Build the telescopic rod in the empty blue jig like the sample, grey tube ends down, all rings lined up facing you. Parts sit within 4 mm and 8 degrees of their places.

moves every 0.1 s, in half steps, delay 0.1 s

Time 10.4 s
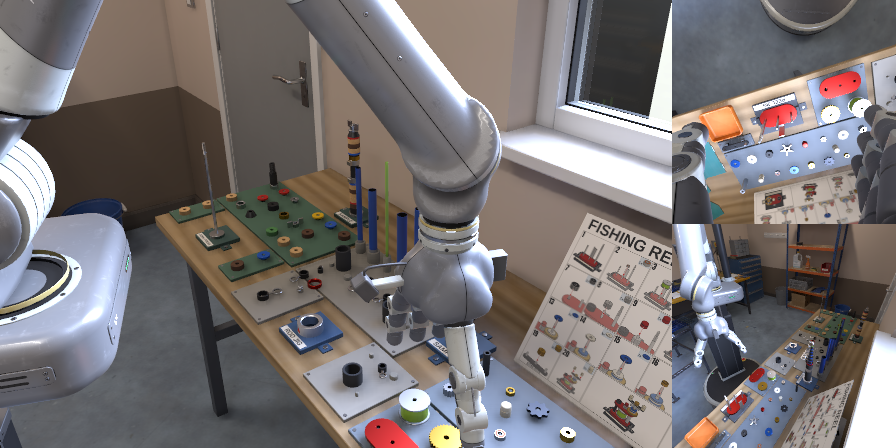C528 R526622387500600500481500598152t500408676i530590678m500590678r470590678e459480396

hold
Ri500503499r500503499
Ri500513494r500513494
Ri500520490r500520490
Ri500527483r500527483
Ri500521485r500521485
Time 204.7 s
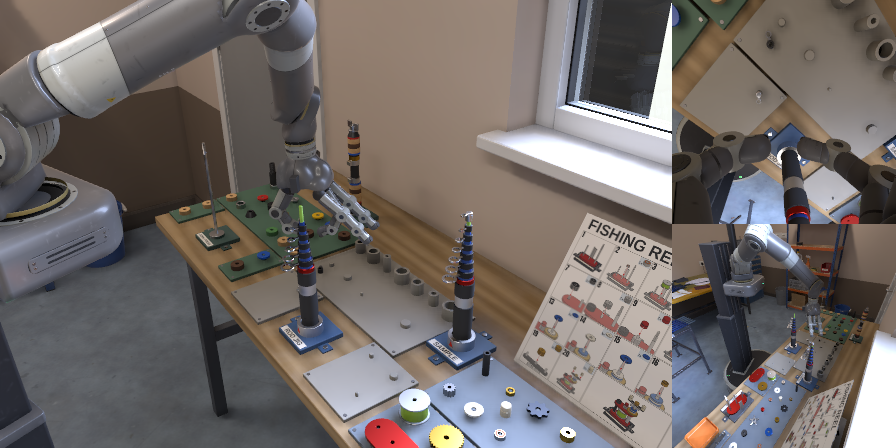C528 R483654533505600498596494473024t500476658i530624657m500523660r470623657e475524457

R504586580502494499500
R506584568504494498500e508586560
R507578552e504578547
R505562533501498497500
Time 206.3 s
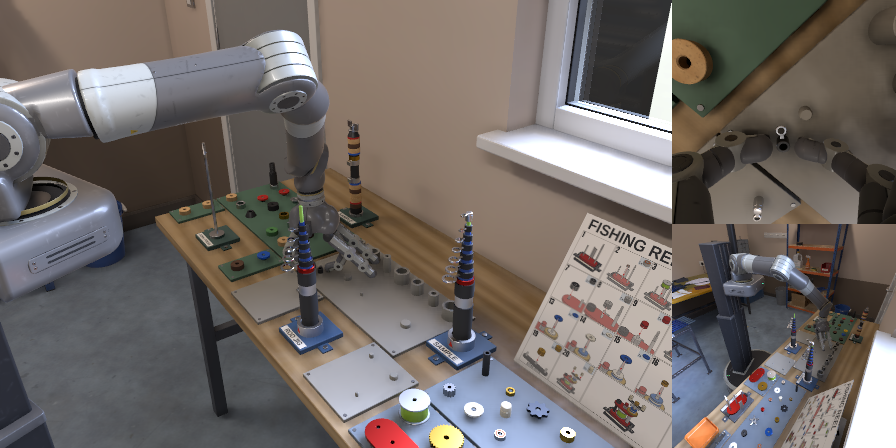C528 R485690555506600498598494479016t500479658i530624657m500519660r470625657e477557481

Rt500503500m500495500
Rm500495500
Rt500499500m500499500
Rt500500499i500499501m500498498r500498502
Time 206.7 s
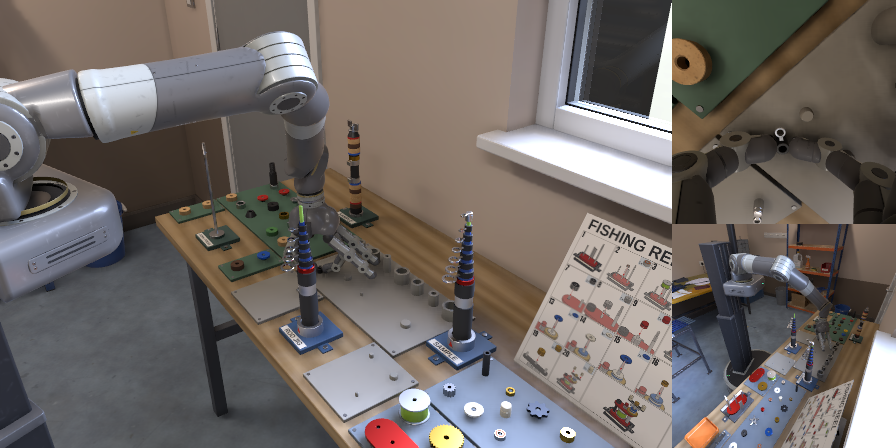C528 R485690555506600498598494479010t500481658i530624657m500514661r470625657e477556481

Rt500502499i500495505m500495497r500493506
Rt500502499i500492506r500493506
Rt500503499i500492506r500492506
R500496500i500492506r500492506
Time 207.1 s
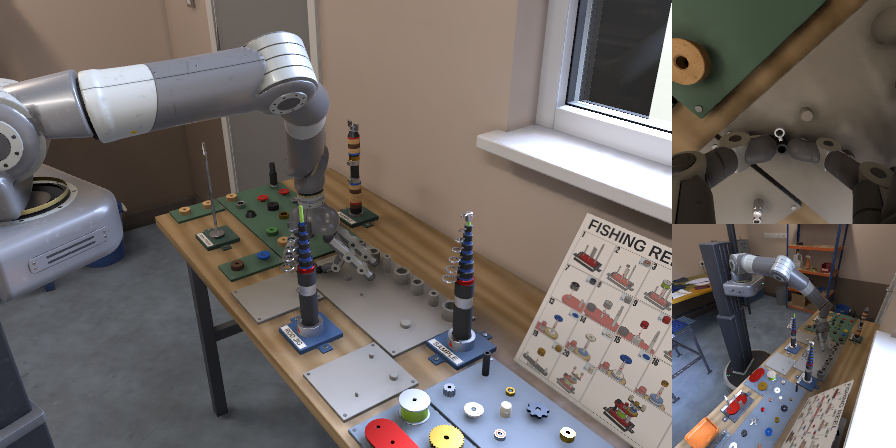C528 R485690555506600498598494479009t500481657i530619662m500513659r470620661e477557481

R500476500i500492505r500492506
R499448498t500503499i500492505r500492505
R498412496i500492505r500492505e502438471
R498388492501498502500i500492505m500496499r500492505
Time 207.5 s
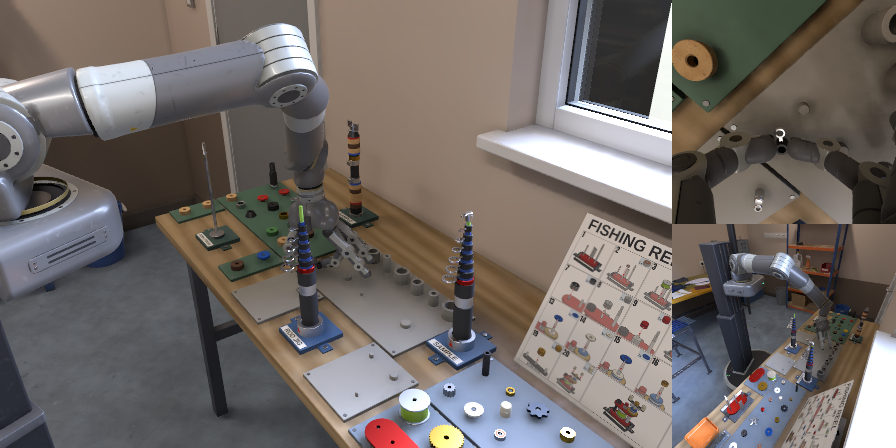C528 R485684555506600498598494479009t500481657i530609668m500513659r470610668e477552480

R500378482t500503499i500492505r500492505
R500378476500492500500i500493504
R496392473498470501500
R494408469498448501500t500503499m500495498r500499500e498456435
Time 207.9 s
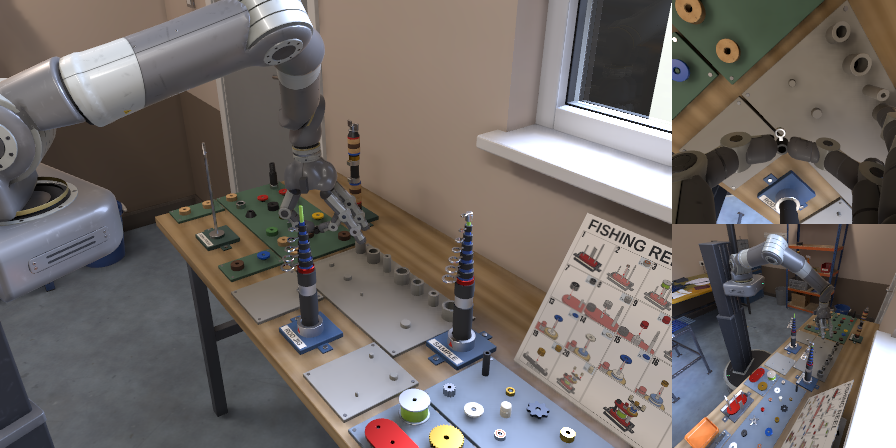C528 R485655551507600500599493485008t500482657i530599675m500513660r470600674e475530468

R496422464499438503500
R500430458498434501500i500499500r500499500
R499438456498430501500r500498501
R497444455498430501500e502496424
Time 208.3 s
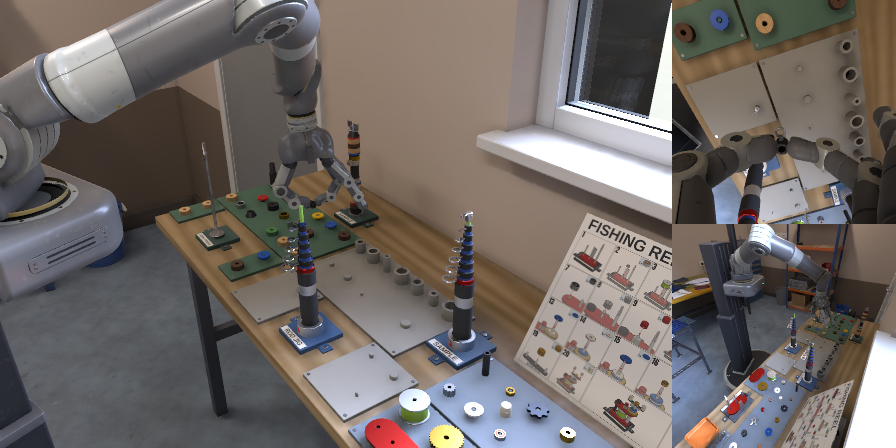C528 R484640544506600502596493526008t500482658i530598675m500513660r470599674e475525455

R495450452498430501500e501506422
R495456447499428503500
R496460444499428503500
R497462442498430501500
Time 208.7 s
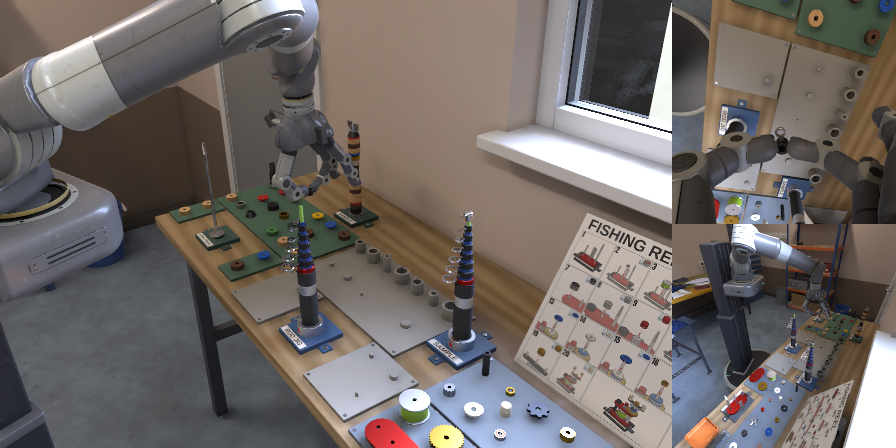C528 R483629533504600505568493573008t500482658i530597675m500513660r470597675e475525437

R495466438498430501500
R494468436498430501500e491528425
R495468434498432501500e488532424
R494468432498434501500
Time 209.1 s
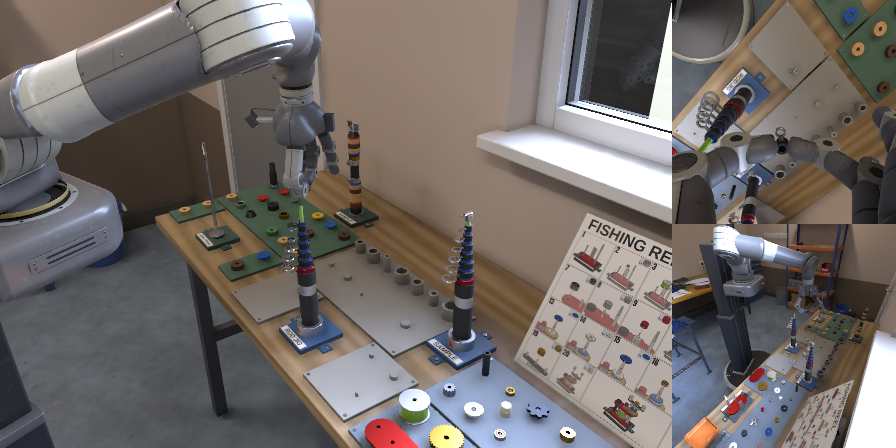C528 R482619518501600506514494599008t500482658i530597675m500513660r470597675e472530415

R494470432498440501500e482534429
R494476436498448501500e487558435
R497488451498462501500e494564454
R498500468498478501500e499556474
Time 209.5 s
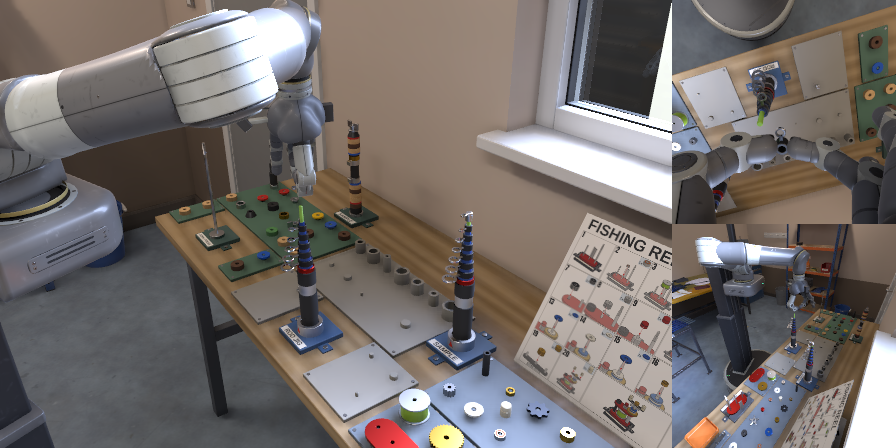C528 R481613505499600506474493596008t500482658i530597675m500513660r470597675e469538402

R498504486498490501500e502536490
hold
Ri500502499m500497499r500502499
Rt500502499i500507497r500506497
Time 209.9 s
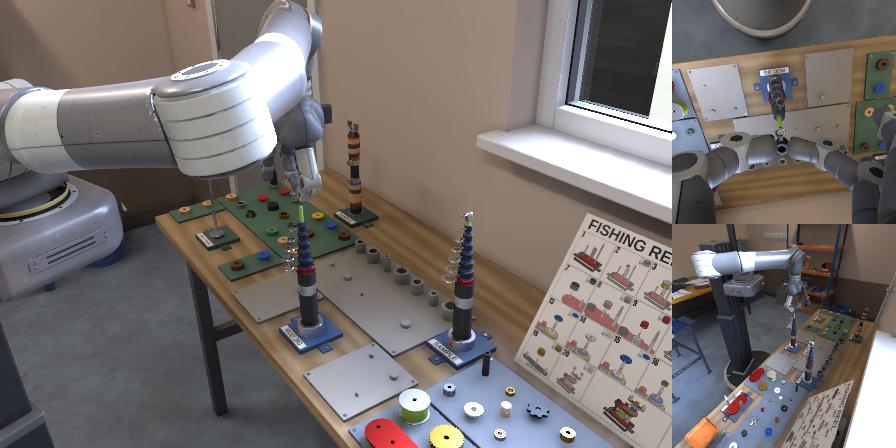C528 R480613500498600506463494593008t500482658i530597675m500513660r470597675e469547398

R500502500i500509495r500509495
R499512498499498494500i500508495r500509495e504524498
R496522497499494489500i500506496e505546497
R496522500r500504497e504538500
